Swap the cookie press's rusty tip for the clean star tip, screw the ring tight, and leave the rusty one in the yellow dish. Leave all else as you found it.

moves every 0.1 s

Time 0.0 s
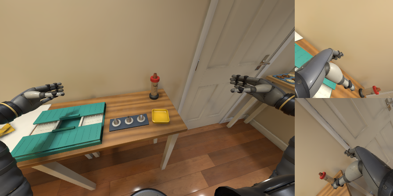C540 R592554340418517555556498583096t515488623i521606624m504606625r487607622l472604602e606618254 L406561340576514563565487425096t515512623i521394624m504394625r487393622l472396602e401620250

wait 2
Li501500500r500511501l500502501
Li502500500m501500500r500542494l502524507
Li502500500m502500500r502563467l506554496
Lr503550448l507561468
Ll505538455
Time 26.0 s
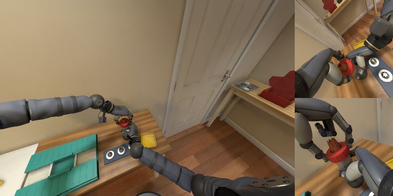C540 R461647348424549542546496588023t515525623i524562624m507566625r490544555l478542551e557634268 L464629346499600500408500461051t515487624i524420625m507421625r490457556l478458551e391549288

L501500500500480499500
L501500501500487500500
L501500501500489500500
L500500501501489500500
L501500500501488500500e520470506
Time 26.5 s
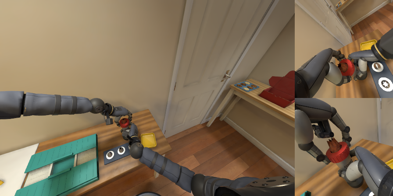C540 R461647348424549542546496588023t515525623i524562624m507566625r490544555l478542551e557634268 L464629346499600500420499440051t515487624i524421625m507421625r490457556l478458551e395537289

L500500501501488500500
L500500502500488499500e531466507
Rt500536485i498490497m498478488 L501500499499490499500e517483504
L501501498499489500500e488511497
L499500500500479500500
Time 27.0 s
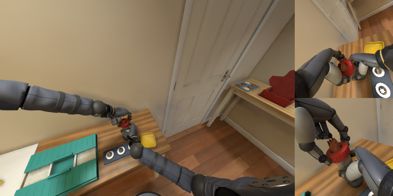C540 R460647347423548542546496588023t515525623i523562624m506566625r490544555l478542551e556634268 L464628345499600498435498424051t514487624i524421625m506421625r490457556l478458551e402527291

L497500502501469500500
L497500502502463500500t507457487
L499500502501456500500
L501500501501448500500e517520516
L500499501501444500500
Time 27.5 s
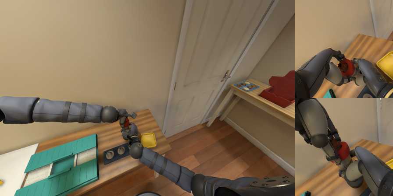C540 R461647348424548543547496588024t515526623i523562624m506566625r490544555l478542551e557634268 L464628346500600499508499400051t516488624i524421625m506422625r490457556l478458551e397543292

L500499501501443501500e537511524
L499500500500443501500
L499500500500443501500e542514521
L500499500500442502500
L500500499500443502500e538514514
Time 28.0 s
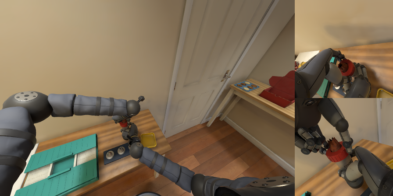C540 R460647348423548542547496588024t516526623i523562624m506566625r490544555l478542551e556634268 L464628346501600500590499456051t516488624i524421625m506422625r490457556l478458551e416550303

L500500499500445501500
L500500499500449501500t503462490i498519496m499519495e527517507
L500500498499460501500t501483498i499508499m500508498
L500500499499473501500t501501500i500499500m501500500e515504503
L500500500499491500500t501502500i500498500m501498500e510492503
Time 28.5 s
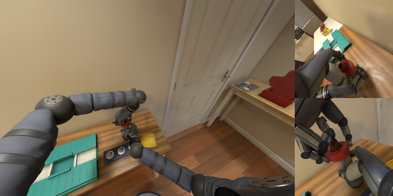C540 R460647347423548542546496588024t516526623i523562624m506566625r490544555l478542551e556634268 L464628346500600500597500525055t515490624i524420625m507421626r490457556l478458551e429557306

L501500500500508500500t501502500i500497500m500497500
L500500500500526500500t501503500i500496500m500497500
L500500500500541500500t500508500i500492500m500491500r500502504l500501503
L500500499500550500500t500505500i500495500m500493500r500501504
L500500499500554500500t500501500i500498500m500496500r500502507l501502506
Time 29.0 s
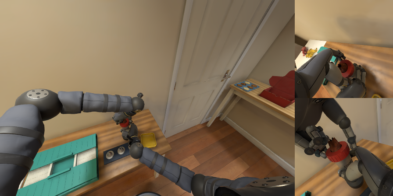C540 R460646347423548542547496588024t516526623i523562624m506566625r490544555l478542551e556634268 L464628346500600500592500462070t515497624i524412625m507412626r490458559l478459554e423550305

L500500499500556500500t500498500e465482487
R500500500 L500499499500556500500m500501500r500500503l500500503
L500499499500556500500r500500502l500500502e460484480
L500500500499555500500t500499500r500500502l500500502
L499500500499555500500e465487477
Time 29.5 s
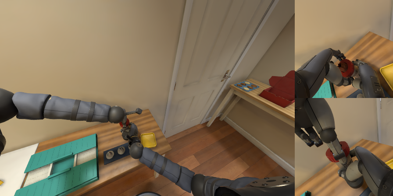C540 R460647347423548543547496588024t516526623i523562624m506566625r490544555l478542551e557634268 L464628346499600499515499401067t516495624i524413625m506412626r490459565l479460559e403542296

L499500500500555499500r500500502
Rt498536486 L500500500500550499500l500501501e480486483
L500500500500543499500e497478492
L500500501500538499500
L501500501500528499500
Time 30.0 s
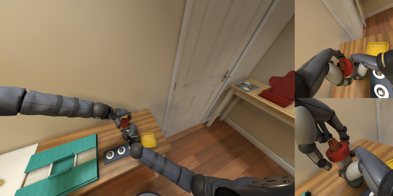C540 R461647347424548543547496588024t515525623i523562624m506566625r490544555l478542551e557634268 L464628345500600499437499422067t516494624i524413625m506412626r490459566l478461560e398531290

L501498503501516499500e530470507
L500498504501510500500e511491503
L499499502500509500500e488513498
L499501499499510500500
L499501498500510500500
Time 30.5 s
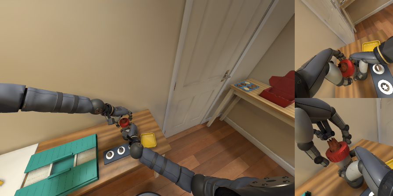C540 R461647347424548543547496588024t515525623i523562624m506566625r490544555l478542551e557634268 L464628346500600500423500436067t516494624i524413625m506412626r490459566l478461560e399530290

L500500499500510500500
L501499500500510500500
L501500500500510500500e484529494
L500500500500510500500
L499500500500510500500
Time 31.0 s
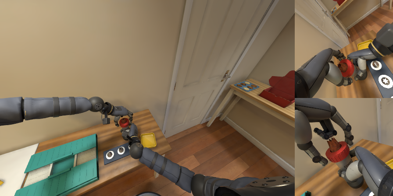C540 R460647347424548543547496588024t515525623i523562624m506566625r490544555l478542551e556634268 L464628346499600500412499452067t516494624i524413625m506412626r490459566l478461560e391544287

L500500501500515500500e493529497
L501500500500528500500e496547498
L499501500500540500500e506554503
L499501500500548499500
L500500500500553499500
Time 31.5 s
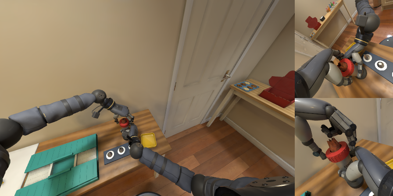C540 R461647347424549543547496588024t515525623i523562624m506566625r490544555l478542551e557634268 L464628346500600500401500514067t516494624i524413625m506412626r490459566l478461560e393565289

L502499500500556500500
L502499500500557501500e551500529
L501499500500557501500e555493528
L500499501500557501500t499498500i500502500m500503500
L500499501500552501500t499495500i500505500m500505500e549491516
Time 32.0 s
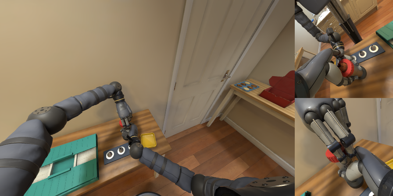C540 R460647347424548543547496588024t515525623i523562624m506566625r490544555l478542551e556634268 L464628345501600499461501592065t515493624i524414625m506414626r490459566l478461560e419566303

L500499501501546501500m500505500
L499498501501534501500t500496500i500505500m500505500
L499499500500520501500t500496500i500505500m500505500
L499500500500509501500t500496500i500505500m500501500
Lt500496500i500502500m500503499
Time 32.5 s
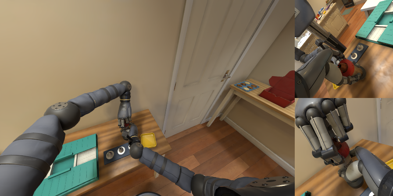C540 R460647347424548543547496588024t515525623i523562624m506566625r490544555l478542551e556634268 L464628346500600499503501600056t515489625i524419626m506418626r490459566l478461560e430564306

Lt501479497i499509499m500510497r500500498l501499498
Lt503463491i498517497m499518495r500500497
Lt503457488i498521496m499521494l501500497
L500500500500497500500t503457487i498523496m499523494r500500497l501500497
L500499500500491500500i498523495m500523493r500500497
L500500500500478500500r500500497l500500498e486500497
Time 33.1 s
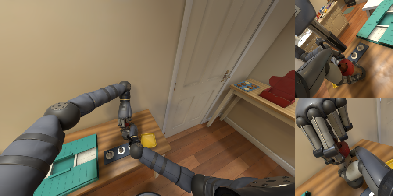C540 R460647347423548543547496588024t515525623i523562624m506566625r490544555l478542551e556634268 L464628346500600500497500600052t515487624i524420625m506420625r490459562l479461556e430564306

Rt497536486i499490497 L500500500500466500500r500500497l500500498
L499500500501455500500
L499500500501448500500r500500497l500499498e452502485
L499500500500444500500
L499500501500443499500
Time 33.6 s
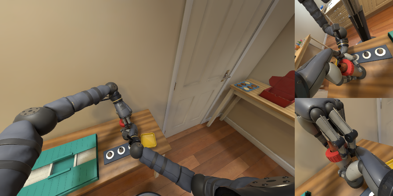C540 R461647348423548542547496588024t515525623i523562624m506566625r490544555l478542551e557634268 L464628346499600500425499566052t514487624i524421625m506420625r491460558l479460553e410565299

L499500501501443499500t505457486r499499498l500499498e448497470
L499500501501444500500
L500500500500450500500e465484475
L500500500501456499500r500498499e477475484
L500500501501460500500
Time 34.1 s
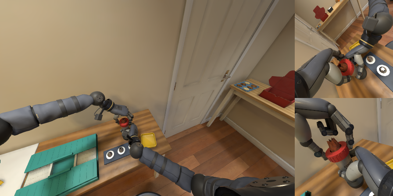C540 R460646348424549542546496588024t515525623i523562624m506566625r490544555l478542551e557634269 L464627346499600500403499477052t516486624i524420625m506420625r490458556l478459551e389558287

L500500501500465500500
L500500501500470499500
L500500500500473499500e502480500
L500500500500474499500e498496498
L500500500500470500500e494515496
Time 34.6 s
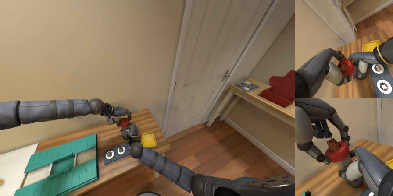C540 R460646347424549542546496588024t515525623i523562624m506566625r490544555l478542551e556634268 L464627345499600499426499433052t516487624i524420625m506420625r490457556l478459551e388547286

L500500501501465500500
L500500501501462500500
L500500502501456500500
L500500502501449500500e521514518
L500499502501445500500
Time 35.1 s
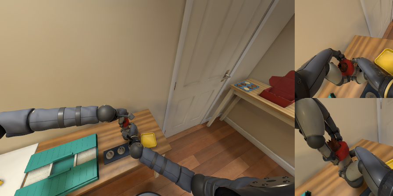C540 R460646348424549542547496588024t514525623i523562624m506566625r490544555l478542551e557634268 L464627345500600499486499401052t516487624i524421625m506420625r490457556l478459551e392556289

L501499502501444500500
L500499501501443501500t502457486l500499500e541513525
L500499501501443502500
L500499501501443502500e546506521
L500500500500443501500e543495518
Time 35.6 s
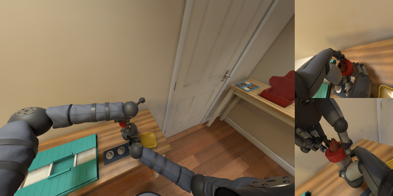C540 R460647347423548543547496588024t514525623i523562624m506566625r490544555l478542551e556634268 L464628346501600499584499446052t513487624i524421625m506420625r490457556l478458551e412563301

L500499499500445501500e542485516
L500499499500449502500t505461490i498520496m500520495e537483512
L500499500500459502500t502481497i499509499m500510498e529486508
L500499500500472501500t500501500i500499500m499500500e518489504
L499499500500490500500t500502500i500498500m499499500
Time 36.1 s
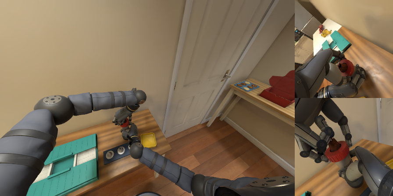C540 R460646347423548543547496588024t514525623i523561624m506566625r490544555l478542551e556634268 L464627346500600500597500524054t512488624i524420625m506419626r490457556l478458551e429556306

L500499500500508500500t500502500i500497500m500497500
Rt499537485 L500500500500526500500t500503500i500496500m500496500e491488498
L500500500500540500500t501508500i500492500m500492500r500501502l500501501
L500500500500549500500t502506500i499495500m500494500r500502506l501502505
L500500499500554500500t502502500m500499500r500501505l500501503
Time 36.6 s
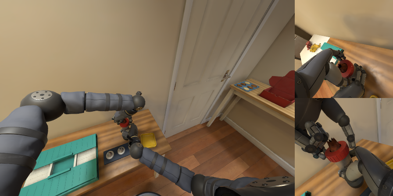C540 R460647347423548543547496588024t515525623i523561624m506566625r490544555l478542551e556634268 L464627346500600500596500473069t514496624i524412625m506411626r490458558l478459553e422550305

L499500499500556500500r500501503l501502505
L499500499500556500500t501498500r500502504l501501504
L500499500500555499500e460484480
L500499500500555499500r500501503l500500502
L500500500500556499500l500500502e463489476
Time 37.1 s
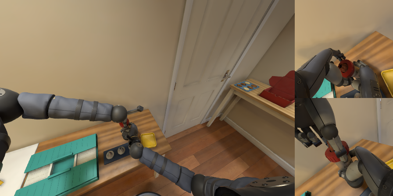C540 R460647347423548543547496588024t515525623i523561624m506566625r490544555l478542551e556634268 L464627346500600499527500404067t515495624i524412625m506413626r490461564l479461558e403543296

L500501500500556499500r500499501
L500499500500550499500r500499501e481485483
L499500500500541499500
L500500501500535499500e508473498
L501500501500529499500
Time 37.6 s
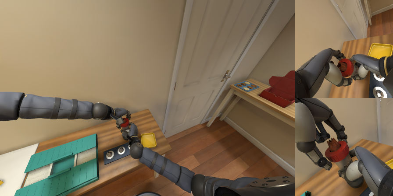C540 R461647347424548543547496588024t515525623i523561624m506566625r490544555l478542551e557634268 L464628345500600499445499417067t515494624i524412625m506413626r490460566l479461560e396534289

L500498502501521500500e522474506
L499498503501515500500e508491502
L500499501500513500500e490512498
L500500500500513499500
L500501499500513500500
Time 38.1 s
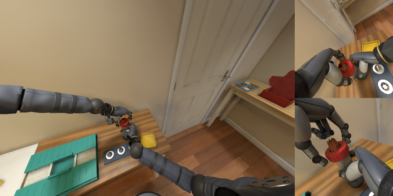C540 R460647347423548543547496588024t515525623i523562624m506566625r490544555l478542551e556634268 L464627346500600500422500437067t515494624i524412625m506413626r490460566l479461560e396533289

L499501500500513500500e481534494
L501500500500513500500e485531494
L500500500500512500500
L501500500500519500500e492537497
L500499500500531500500e496551498
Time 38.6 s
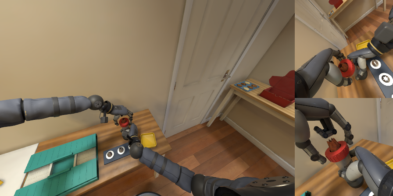C540 R460647347423548543547496588024t515525623i523562624m506566625r490544555l478542551e556634268 L464627346500600500408500460067t515494624i524412625m506413626r490460566l479461560e389550287

L498501500500541500500e508550505
L499501500500548500500
L502500500500553500500
L502499500500556500500e545507529
L501499500500557500500
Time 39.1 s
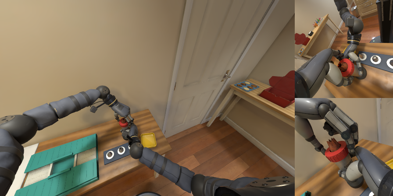C540 R460647347424548543547496588024t515525623i523562624m506566625r490544555l478542551e556634268 L464628346500600500411500545067t515494624i524412625m506413626r490460566l479461560e402566295

L500499500500557500500e554493526
L500500500500556501500t500496500i500503500m500503500
L501499501501552501500t500494500i500505500m500505500e549490518
L501499501501545502500t500494500i500505500m500505500
L499498501501532502500t500495500i500505500m500505500
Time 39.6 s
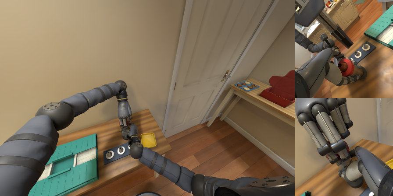C540 R460646347423548543547496588024t515525623i523561624m506566625r490544555l478542551e556634268 L464627346502600500478501598059t515490624i524416625m506416626r490460566l479461560e427563305

Rt500537485m499478487 L499499500500519501500t500495500i500505500m500505500
L498500500500509501500i500502500m500503499
Lt501479497i499509499m500510497r500500498l500500498
Lt502463491i499517497m500516495r500500497
Lt503457487i499521496m500520494l501500497
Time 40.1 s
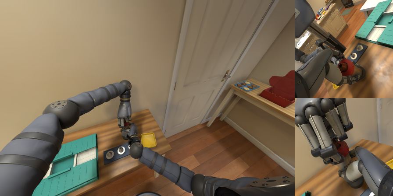C540 R460646347423548543547496588024t515525623i523562624m504566625r490544555l478542551e556634268 L464627346500600500503500600052t515487624i523419625m506420625r490460564l478461558e430562306

Lt504457487i498522496m500522494r500500497
L500499500500496500500i498522496r500500497l501499497
L500499500500490500500t505457486r500500497
L500500500500477500500r500500497l500500498
L499500500500464500500r500499497l500500498e474501494
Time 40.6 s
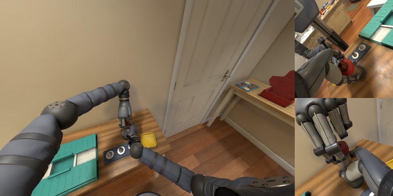C540 R460646347423548543547496588024t515525623i523561624m504566625r490544555l478542551e556634268 L464627346500600500487500599051t515486624i524419625m506420625r490460560l479460555e427563305

L499500500500454500500
L499500500501447500500r499499498l500499498
L499500500501444500500e446501479
L498500501500443499500
L498500501500443499500i497523496r500499499l500499499e450494472
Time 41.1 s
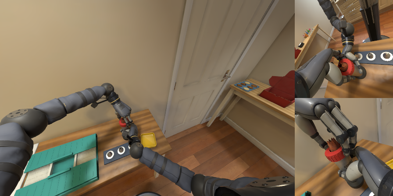C540 R460646348423548543547496588024t515525623i523562624m504566625r490544555l478542551e556634268 L464627346499600500412499548051t515486624i524419625m506420625r490459557l478459552e404564297

L499500500501443500500
L499500500501449500500e465483475
L499500500501455499500e477474483
L499500501501460500500
L500500500501466500500
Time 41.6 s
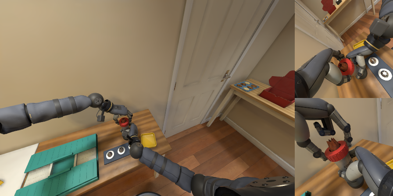C540 R460647348424548543546496588024t515525623i523562624m504566625r490544555l478542551e557634268 L463627346499600500408499462051t516485624i524419625m506420625r490458556l478458552e388553286

Rt499537485m502477486 L500500500500471499500
L500500500500474499500e503476500
Rm499478487 L500500500500475500500e500492499
Rm494481490 L500500500500472500500e495515497
L499500501500466500500e491530495
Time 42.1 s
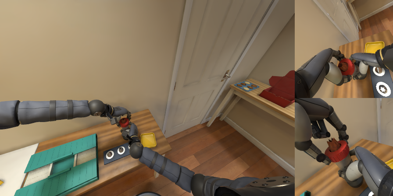C540 R460647347424549542547496588023t515525623i524561624m512565624r490544556l478542551e556634268 L463627345499600499437499422051t517486624i524419625m506420625r490458556l478458552e387547285

L498499502501463500500
Rm494480489 L499499502501458500500
L500500501501450500500
L501499501501445500500e531515524
Rt500537485m499478487 L501499501501443501500
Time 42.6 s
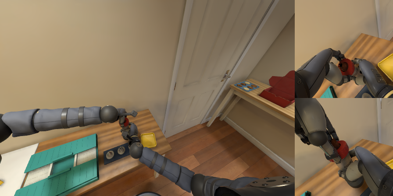C540 R460647348424549542547496588024t515525623i523561624m506566624r490544555l478542551e556634268 L463627345501600499504499400051t517486624i524419625m506420625r490458556l478458552e394558291

L500500501501443501500t501457486r500499499l500500499e543512527
L500500500501443501500
L499500501500443502500e546506522
L499500501499443502500e544497519
L499500500500445502500e541484516
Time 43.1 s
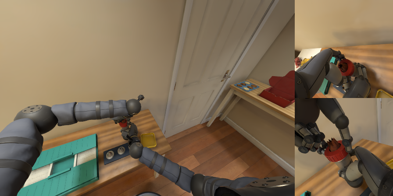C540 R460647348424549542547496588023t515525623i524561624m510565624r490544555l478542551e556634268 L464627345501600500593499462051t514487624i523420625m506421625r490457555l478458551e416562302

L500500500500448501500e538482513
Rt501537485i499492498m495479488 L500499500500457501500e530484509
L499500500499470500500t506456486i499521496e521489506
L499498500499483500500
L499496501500493500500
